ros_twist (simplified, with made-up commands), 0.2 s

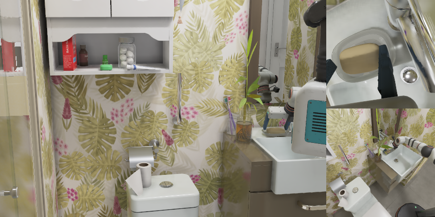R 296 -742 154, 29 -45 -85, -86 -51 -3, 90. Camera -78 1199 707, 45 -86 -24, -89 -46 0

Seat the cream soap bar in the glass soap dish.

twist: {linear: {x: 0.010, y: 0.013, z: 0.080}, angular: {x: 0.05, y: 0.04, z: 0.00}}
gripper: {position: 0.090}
